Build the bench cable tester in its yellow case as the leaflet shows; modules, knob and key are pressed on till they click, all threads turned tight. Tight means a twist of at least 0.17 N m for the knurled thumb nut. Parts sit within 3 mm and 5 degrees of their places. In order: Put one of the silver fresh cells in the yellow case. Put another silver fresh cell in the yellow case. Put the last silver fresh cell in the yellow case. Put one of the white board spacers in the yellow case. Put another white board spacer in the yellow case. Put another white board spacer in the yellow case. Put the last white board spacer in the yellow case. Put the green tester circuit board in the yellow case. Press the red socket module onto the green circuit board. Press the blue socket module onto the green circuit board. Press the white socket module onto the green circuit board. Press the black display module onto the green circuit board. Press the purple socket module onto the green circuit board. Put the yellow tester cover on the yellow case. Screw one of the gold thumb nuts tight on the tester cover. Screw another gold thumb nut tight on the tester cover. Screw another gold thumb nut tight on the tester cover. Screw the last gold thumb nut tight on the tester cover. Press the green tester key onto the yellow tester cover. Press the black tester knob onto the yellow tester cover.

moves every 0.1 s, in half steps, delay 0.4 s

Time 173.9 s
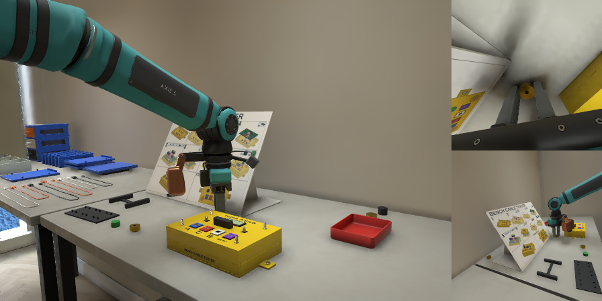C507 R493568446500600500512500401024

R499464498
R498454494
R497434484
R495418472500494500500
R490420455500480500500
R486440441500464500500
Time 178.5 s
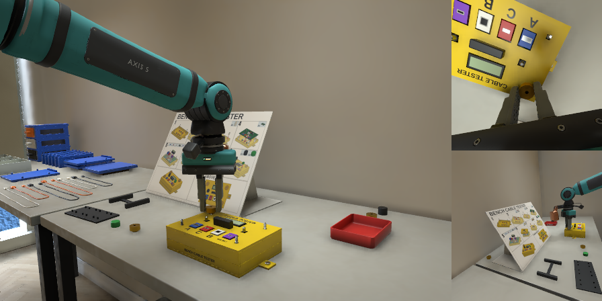C507 R489555425500600500406500534024

R499502498500638500500
R499502498500638500500
R499502498500638500500
R499502498500638500500
R499502498500638500500
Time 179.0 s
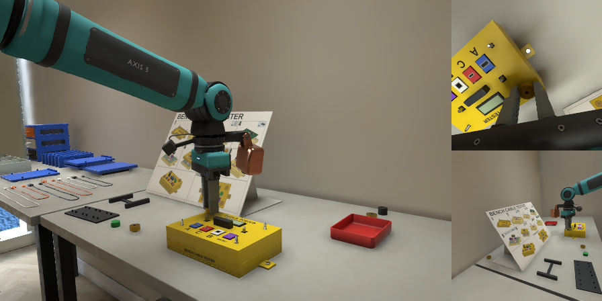C507 R489555425500600500479500598024

R499502498500638500500
R499502498500638500500
R499502498500638500500
R499502498500638500500
R499502498500638500500
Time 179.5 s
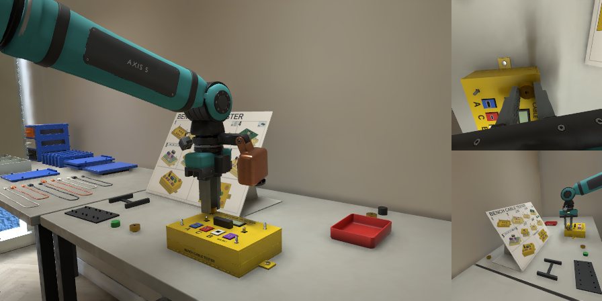C507 R489555425500600501571500570024

R499502498500638500500
R499502498500618500500
R499502498500576500500
hold
hold
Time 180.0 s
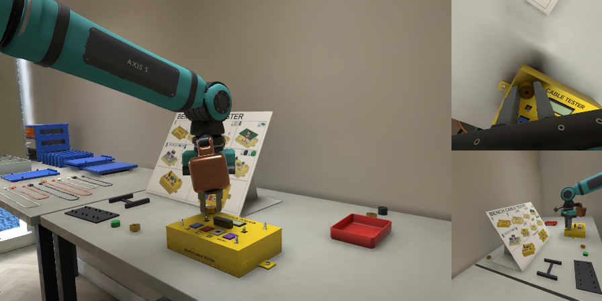C507 R489555425500600500597500477024

hold
hold
R499502498500484500510
R499502498500462500507
R499502498500424500500
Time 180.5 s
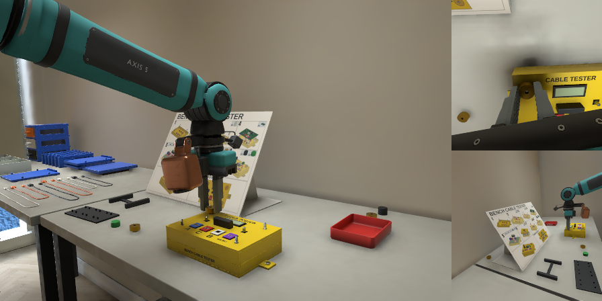C507 R489555425500600500584500446024

R499498498500394500500
R499496498500372500500
R499498498500366500500
R499498498500364500500
R497498499500364500500
R497496499500362500500
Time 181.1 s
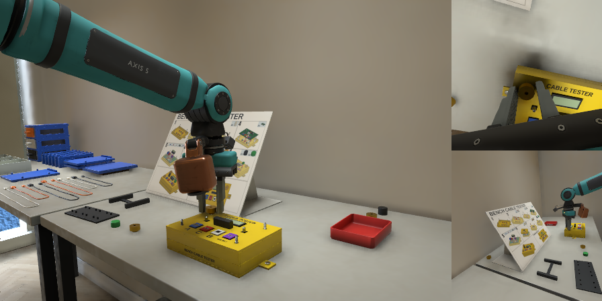C507 R489556425500600500599500489031

R497496499502362499500
R499498498502364499500
R499498498502364499500
R499498498499364498500
R499498498499364498500
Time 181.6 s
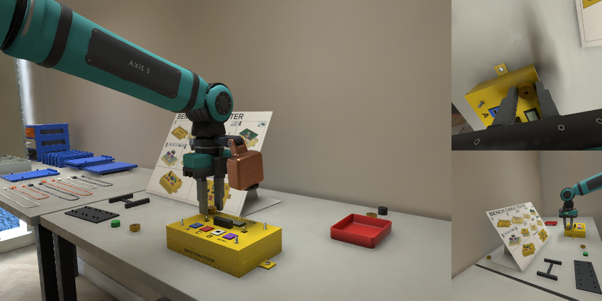C507 R489556425499600500563501578031

R499498498502364499500
R499498498502364499500
R499496498501362502500
R499496498500362500500
R499498498500362500500
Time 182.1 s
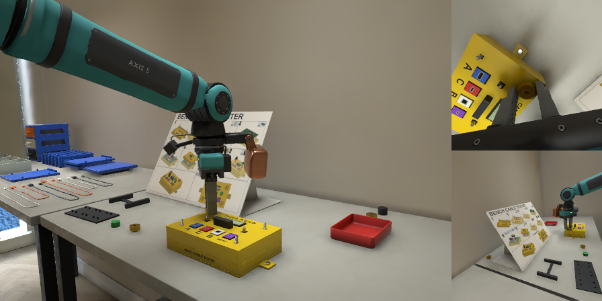C507 R489556425500600499458501591031

R499498498500364500500
R497498499500364500500
R498498501500364500500
R500498500500364500500
R499498498500364500500
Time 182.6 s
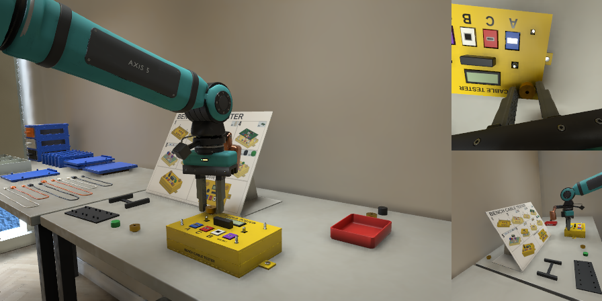C507 R489556425500600500402500522031

R499496498500364500500
R499496498500364500500
R499496498500364500500
R499498498498362501500
R497498499498362501500
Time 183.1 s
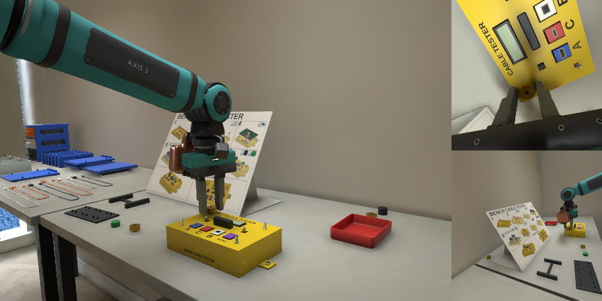C507 R489556425501600500429500430031

R497498499498362501500
R499498498500384500500
R499498498500426500500
hold
hold
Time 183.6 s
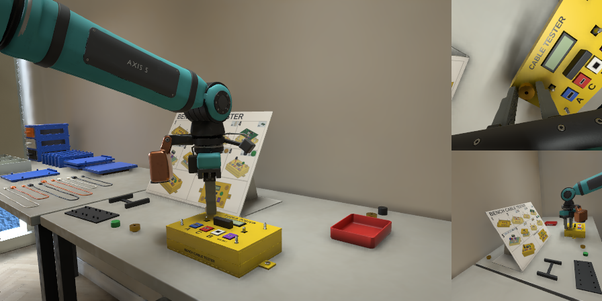C507 R489555425500600500522500403031

hold
hold
R499498498500518500485
R499498498500538500500
R499498498500576500500
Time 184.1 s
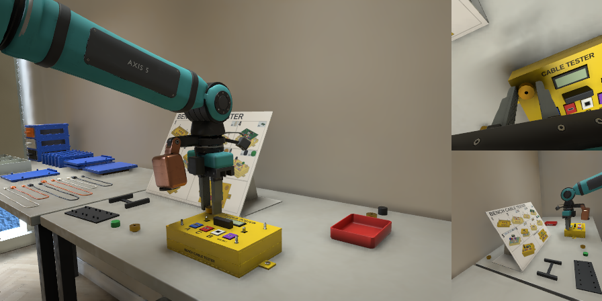C507 R489555425500600500561500421031

R499498498500606500500
R499498498500628500500
R499498498500634500500
R499498498500636500500
R499498498500636500500
R499498498500638500500
